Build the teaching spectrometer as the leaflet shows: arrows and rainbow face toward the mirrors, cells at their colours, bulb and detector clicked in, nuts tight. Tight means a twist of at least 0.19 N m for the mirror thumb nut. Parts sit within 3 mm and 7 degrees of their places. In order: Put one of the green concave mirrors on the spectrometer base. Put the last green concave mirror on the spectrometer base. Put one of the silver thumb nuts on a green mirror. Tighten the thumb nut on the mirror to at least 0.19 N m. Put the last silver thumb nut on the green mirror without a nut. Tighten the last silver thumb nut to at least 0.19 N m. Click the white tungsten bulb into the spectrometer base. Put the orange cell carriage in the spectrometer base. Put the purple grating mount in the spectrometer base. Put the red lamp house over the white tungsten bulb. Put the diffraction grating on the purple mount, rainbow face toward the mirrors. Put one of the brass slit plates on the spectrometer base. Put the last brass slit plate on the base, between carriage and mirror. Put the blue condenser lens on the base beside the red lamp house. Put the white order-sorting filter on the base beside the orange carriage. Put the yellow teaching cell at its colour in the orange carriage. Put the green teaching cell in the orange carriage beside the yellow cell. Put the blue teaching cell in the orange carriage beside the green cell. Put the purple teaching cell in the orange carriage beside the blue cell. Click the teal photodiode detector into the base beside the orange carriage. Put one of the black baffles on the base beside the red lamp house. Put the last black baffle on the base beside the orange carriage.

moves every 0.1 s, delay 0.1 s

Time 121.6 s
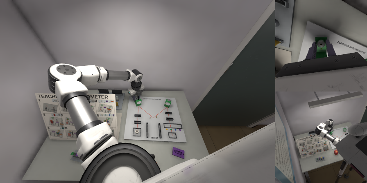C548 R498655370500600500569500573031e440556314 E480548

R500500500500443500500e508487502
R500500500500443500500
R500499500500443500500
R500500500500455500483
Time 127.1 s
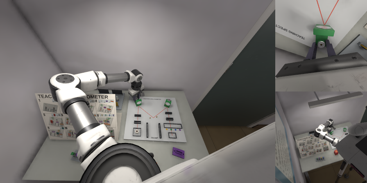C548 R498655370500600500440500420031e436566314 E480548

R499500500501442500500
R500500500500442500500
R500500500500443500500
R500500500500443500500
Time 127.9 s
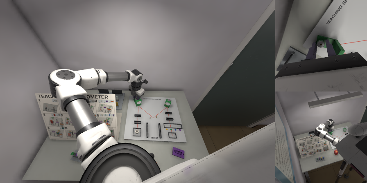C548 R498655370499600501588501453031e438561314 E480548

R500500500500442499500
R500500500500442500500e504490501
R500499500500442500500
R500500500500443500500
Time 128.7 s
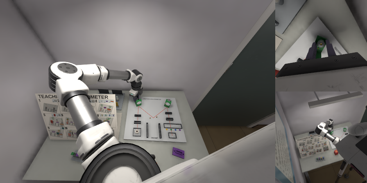C548 R498656370500600500532500595031e441554315 E480548

R500500500500447500484
R500500500500466500500
hold
R500500500500498500500
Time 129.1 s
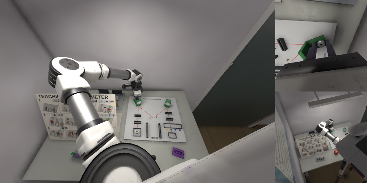C548 R498656370500600500471500596031e443552315 E480548

hold
hold
R500500499500504500500
R500500499500524500500
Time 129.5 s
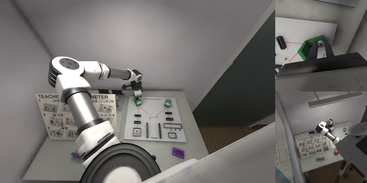C548 R498656370500600501471500596024e443552315 E480548

R500500499500546501500
R500500500500556500500
R500500500500558500500
R500500500500558500500
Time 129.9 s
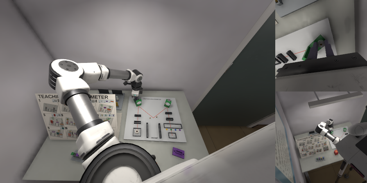C548 R498656370500600500536500593024e441555315 E480548

R500500500500558500500
R500500500500558500500
R500500500500557500500
R500500500500557500500
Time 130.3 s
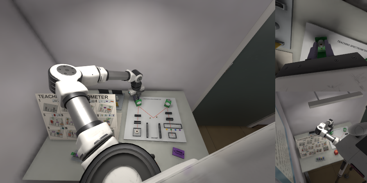C548 R498656370500600501595500532024e438559314 E480548

R500500500500558500500
R500500500500558500500
R500500500500557501500
R501500500500557501500
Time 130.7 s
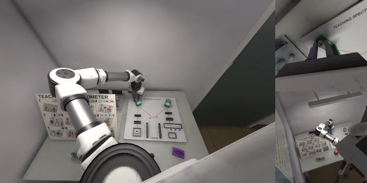C548 R498656370500600501586500449024e437562314 E480548

R501500500500558500500
R501500500500558500500
R501500500500558500500
R501500500500558500500
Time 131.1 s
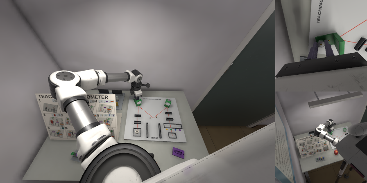C548 R498656370500600501517501402024e436564313 E480548

R501500500499557500500
R501500499499557500500
R501500499500558500500
R501500499500558500500
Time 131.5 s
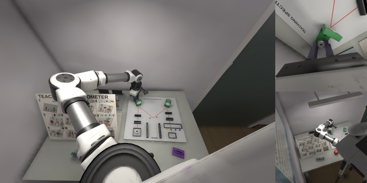C548 R498656370499600501437500423024e435566313 E480548

R501500499499557500500
R501500499499557500500
R501500499500558500500
R501500499500558500500
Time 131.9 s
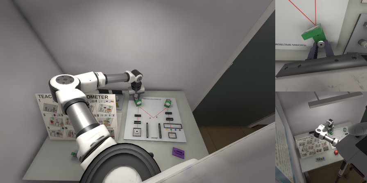C548 R498656370500600501400500498024e435568313 E480548

R501500499499554500500
R500500499499534500500
R500500499500512500500
hold
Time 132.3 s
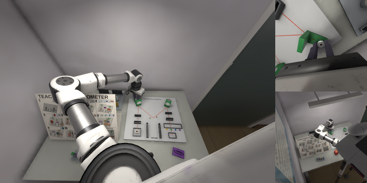C548 R498656370500600500418500557024e435569313 E480548

hold
R501500499500500500510
R501500499500500500507
hold
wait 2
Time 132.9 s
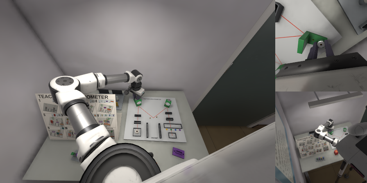C548 R498656370500600501418500557029e435569313 E480548

R500500500
R499500500500487500500
R500500500500464500500
R500500500500448500500
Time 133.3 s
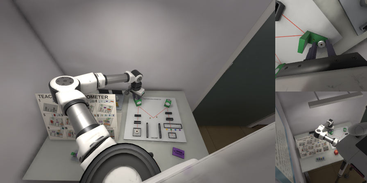C548 R498656370500600501411500545031e435569313 E480548

R500500501500443500500
R500500501500442500500
R500500500500442500500
R499500500500442500500
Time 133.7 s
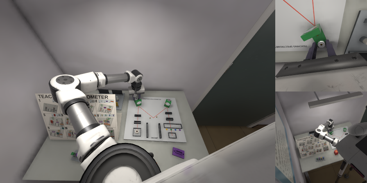C548 R498656370500600501407500462031e435567313 E480548

R500500500500442500500
R500500500500443500500
R500500500500443499500
R500500500501442499500
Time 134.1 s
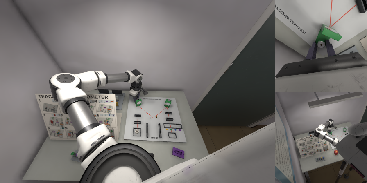C548 R498656370499600500469500405031e436566314 E480548

R500500500500442500500
R500500500500443500500
R499500500500443500500
R500500500500442500500
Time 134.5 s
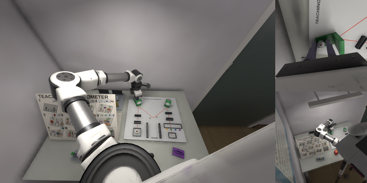C548 R498656370500600500552501414031e436564314 E480548

R500500500500442500500
R500500500500442500500
R500500500500443500500
R500500500500443500500e505488501
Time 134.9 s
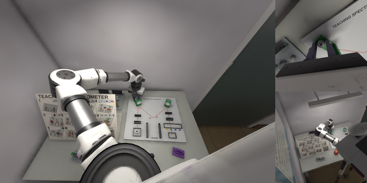C548 R498656370500600500599500485031e438561314 E480548

R500500500500442500500
R500499500500442500500
R500500500500442500500
R500500500500443501500
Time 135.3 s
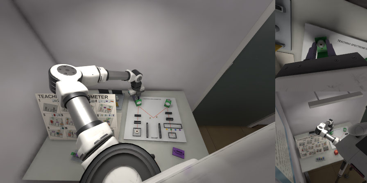C548 R498656370500600500576500565031e440557315 E480548

R500500500500443500500
R500500500501443500500
R500500500500442500500
R500500500500455500484
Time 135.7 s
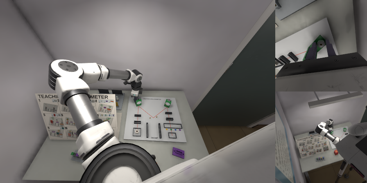C548 R498656370500600501500499600031e443553315 E480548

R500500500500478500500
hold
hold
hold
